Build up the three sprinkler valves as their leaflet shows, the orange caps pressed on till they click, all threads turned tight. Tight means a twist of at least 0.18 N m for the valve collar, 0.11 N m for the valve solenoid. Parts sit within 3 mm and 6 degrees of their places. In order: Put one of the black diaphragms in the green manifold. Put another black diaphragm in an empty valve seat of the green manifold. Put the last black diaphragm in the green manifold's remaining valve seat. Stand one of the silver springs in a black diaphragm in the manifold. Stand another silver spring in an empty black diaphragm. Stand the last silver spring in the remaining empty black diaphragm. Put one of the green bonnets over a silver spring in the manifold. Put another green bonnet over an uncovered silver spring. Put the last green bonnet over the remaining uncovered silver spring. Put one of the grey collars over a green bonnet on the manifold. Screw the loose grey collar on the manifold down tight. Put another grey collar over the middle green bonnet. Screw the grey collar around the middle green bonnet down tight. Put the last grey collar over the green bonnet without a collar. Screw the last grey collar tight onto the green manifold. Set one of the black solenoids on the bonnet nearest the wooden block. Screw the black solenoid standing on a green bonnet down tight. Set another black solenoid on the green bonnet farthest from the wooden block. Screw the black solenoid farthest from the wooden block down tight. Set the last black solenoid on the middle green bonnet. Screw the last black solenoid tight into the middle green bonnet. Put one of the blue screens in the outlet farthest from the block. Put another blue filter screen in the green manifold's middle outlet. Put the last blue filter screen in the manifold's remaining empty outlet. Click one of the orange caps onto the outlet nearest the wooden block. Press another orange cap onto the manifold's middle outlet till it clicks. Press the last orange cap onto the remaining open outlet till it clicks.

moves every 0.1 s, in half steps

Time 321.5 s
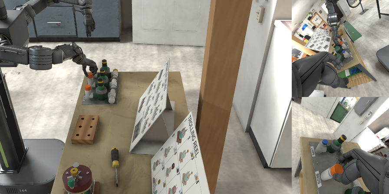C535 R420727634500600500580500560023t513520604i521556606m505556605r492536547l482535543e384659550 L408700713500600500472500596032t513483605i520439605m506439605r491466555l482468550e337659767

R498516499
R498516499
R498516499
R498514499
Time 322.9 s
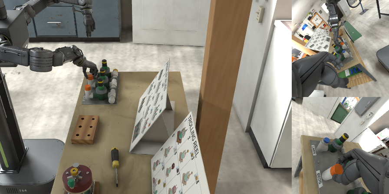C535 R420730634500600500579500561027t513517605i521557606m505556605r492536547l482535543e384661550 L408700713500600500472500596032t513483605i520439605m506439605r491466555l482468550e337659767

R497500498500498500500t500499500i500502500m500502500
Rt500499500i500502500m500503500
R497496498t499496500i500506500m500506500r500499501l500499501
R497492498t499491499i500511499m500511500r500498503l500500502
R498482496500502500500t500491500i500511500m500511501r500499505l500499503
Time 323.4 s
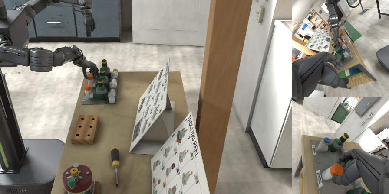C535 R420730634500600500579500562038t513513604i521564606m505563605r492535548l481535544e384661549 L408700713500600500472500596032t513483605i520439605m506439605r491466555l482468550e337659767

R499468494500504500500t500495500i499507500r500499504l501497503e497478500
R504442488500508500500l501498504e490458493
R508418476500512500500r500500502
R516404455500514500500r500500502l500500502
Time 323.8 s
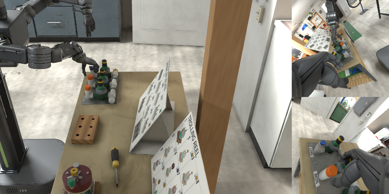C535 R420722632500600500581500559050t512508604i520571606m505571606r492534553l482533548e383656548 L408700713500600500472500596032t513483605i520439605m506439605r491466555l482468550e337659767

R524404433500516500500
R532420412500516500500r500500502l500500501
R540440395500518500500l500500501
R545462384500518500500e447494441
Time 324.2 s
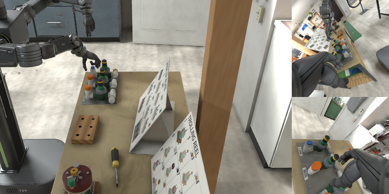C535 R425709620500600500586500551050t512508604i520571606m505571606r492534555l482533549e375650540 L408700713500600500472500596032t513483605i520439605m506439605r491466555l482468550e337659767

R547480378500518500500e449502445
R548496377500518500500e452510450
R548508377500518500500e458518456
R548520377500518500500e463522463
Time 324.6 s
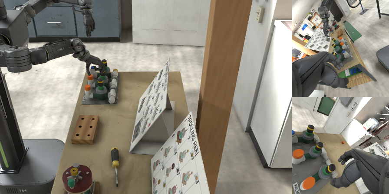C535 R433707601500600501591499542050t512508604i520571606m505571606r492534555l482533550e367651531 L408700713500600500472500596032t513483605i520439605m506439605r491466555l482468550e337659767

R547530378500518500500
R546540380498518499500
R545548384498518499500
R541556394498518499500
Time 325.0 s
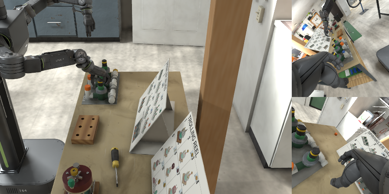C535 R441713582500600501594500533050t512508604i520571606m505571606r492534555l482533550e362655526 L408700713501600500472500596032t513483605i520439605m506439605r491466555l482468550e337659767

R535560404498516499500
R524556431498512499500
R515546456498508499500
R505530479
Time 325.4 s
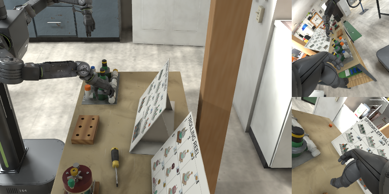C535 R446722569500600500596500527050t512508604i520571606m505571606r492534555l482533550e361660525 L408700713500600500472500596032t513483605i520439605m506439605r491466555l482468550e337659767

hold
R498504499500502500500
hold
hold
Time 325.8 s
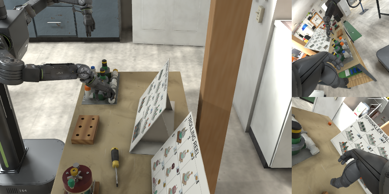C535 R447724569500600500597500525050t512508604i520571606m505571606r492534555l482533550e362661525 L408700713500600500472500596032t513483605i520439605m506439605r491466555l482468550e337659767

hold
hold
hold
R499498502
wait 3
B500500501
B502499507
B506498518
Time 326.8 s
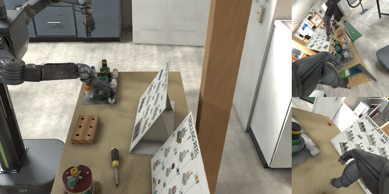C535 R448723570500600500597500526050t512508604i520571606m505571606r492534555l482533550e363661525 L408700714501600500471500596032t513483605i520439605m506439605r491466555l482468550e336659767

B510498532
B513497544
B516496555
B519495564
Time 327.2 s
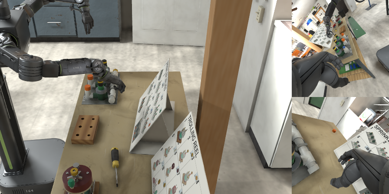C535 R461724588500600500593500538050t512508604i520571606m505571606r492534555l482533550e382661533 L403700725500600500460500591032t513483605i520439605m506439605r491466555l482468550e325659769

B521495570
B522495574
B523495576
B523494575
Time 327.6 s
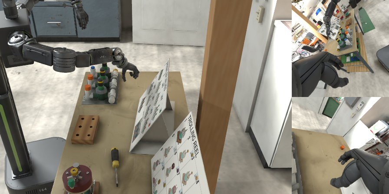C535 R478724623500600500582500557050t512508604i520571606m505571606r492534555l482533550e413661552 L392700744500600500441500580032t513483605i520439605m506439605r491466555l482468550e306659770

B522495571
B519495566
B517496558
B514496547
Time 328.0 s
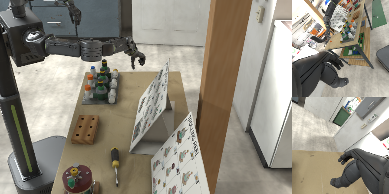C535 R487724657500600500569500572050t512508604i520571606m505571606r492534555l482533550e437660575 L378700759500600500426500567032t513483605i520439605m506439605r491466555l482468550e289659768

B511497535
B506498522
B503500510
hold
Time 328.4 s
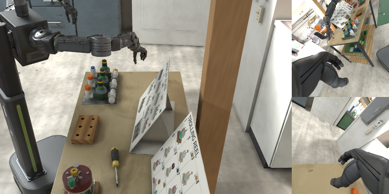C535 R488724670500600500564500577050t512508604i520571606m505571606r492534555l482533550e444660584 L372700764500600500421500561032t513483605i520439605m506439605r491466555l482468550e282659766

hold
hold
hold
R510500493500502500500
